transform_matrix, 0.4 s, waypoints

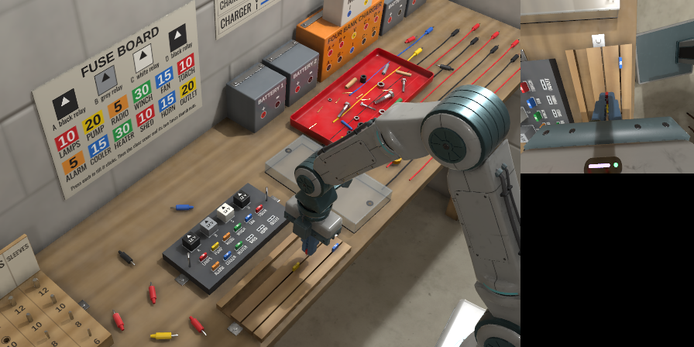R 481 -62 55, 1 0 -100, -99 14 -1, 4. Base. Camera 124 705 1150, 37 -59 -72, -84 -54 1
matrix: -0.145 -0.989 0.008 0.481 -0.989 0.145 0.004 -0.062 -0.005 -0.008 -1.000 0.055; gripper: 0.004
base: 0.000 0.000 0.000

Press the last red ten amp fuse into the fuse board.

matrix: -0.144 -0.990 0.008 0.579 -0.990 0.144 0.003 -0.044 -0.004 -0.007 -1.000 0.056; gripper: 0.000
